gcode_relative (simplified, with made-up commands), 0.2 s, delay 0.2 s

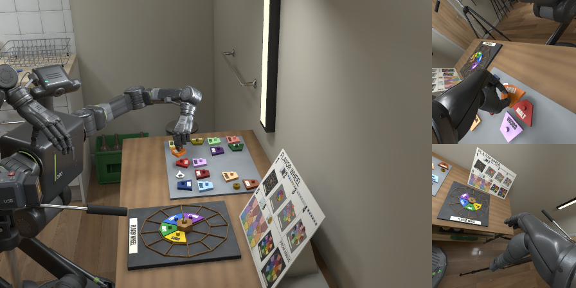R 265 -273 394, -1 1 -100, 100 0 -1, 96, tips 15 -12 123, 21 106 124, 4 106 125, -13 107 122, -28 104 102. L 414 367 107, -1 1 -100, 5 100 1, 1, tips 15 -35 124, 16 -58 125, 7 -44 65, -10 -41 58, -21 -40 52. Base. Camera 1083 -1360 997, -26 87 -43, 96 28 -1

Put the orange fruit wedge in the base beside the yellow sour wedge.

T2 G91 G1 X23.2 Y-50.4 Z0.3 A0.3 B-0.1 C10.4 S0.0
